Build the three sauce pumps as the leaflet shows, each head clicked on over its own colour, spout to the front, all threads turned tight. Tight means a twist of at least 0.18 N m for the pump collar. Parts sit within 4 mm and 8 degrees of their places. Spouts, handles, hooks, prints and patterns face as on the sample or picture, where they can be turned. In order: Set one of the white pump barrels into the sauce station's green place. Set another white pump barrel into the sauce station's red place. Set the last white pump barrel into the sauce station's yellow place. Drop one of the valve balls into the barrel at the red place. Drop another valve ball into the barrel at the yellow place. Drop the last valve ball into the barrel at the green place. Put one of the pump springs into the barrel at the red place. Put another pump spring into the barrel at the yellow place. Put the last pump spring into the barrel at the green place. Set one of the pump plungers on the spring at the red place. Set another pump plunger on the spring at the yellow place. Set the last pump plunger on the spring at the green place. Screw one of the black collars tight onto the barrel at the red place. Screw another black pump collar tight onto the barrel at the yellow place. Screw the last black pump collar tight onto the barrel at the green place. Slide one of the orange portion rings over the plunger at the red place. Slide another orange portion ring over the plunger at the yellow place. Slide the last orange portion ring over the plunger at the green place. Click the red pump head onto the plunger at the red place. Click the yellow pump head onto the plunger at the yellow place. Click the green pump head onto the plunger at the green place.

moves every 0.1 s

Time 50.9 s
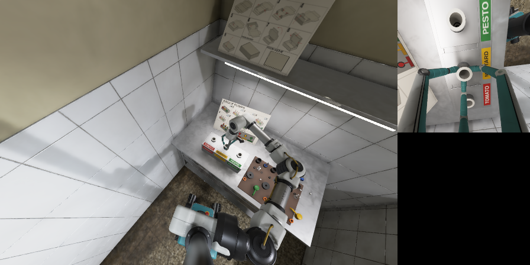C558 R555736368495600498404495472027t500480698i519511699m484509700e614666300

R499501499t500497500i501501500m498501500
Rt500497500i502501500m498501500
R499498499t500494500i504503500m493504500
R499492499t500491500i507504500m487508500
R499485499t500492501m490506500
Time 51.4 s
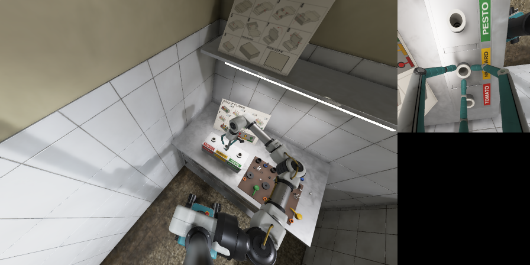C558 R555735368495600498404495472045t500470698i524514699m475515699e614665300

R503478495t500496501i504502500m495503500
R510475489500501500500t500500501
R523478478501502500500m501499500
R535483468500502499500
R544490461500502499500
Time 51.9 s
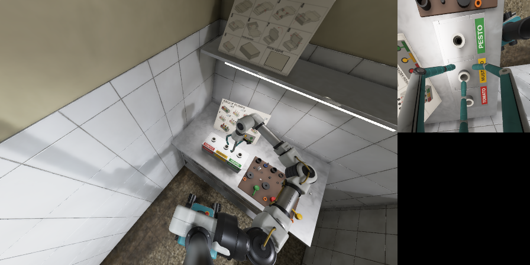C558 R565726360495600499404495474049t500469700i527516699m473516699e622662293

R547496458500503499500
R547502457500503499500
R547506457500503499500
R547509457499502499500
R547511458499502499500e526500444
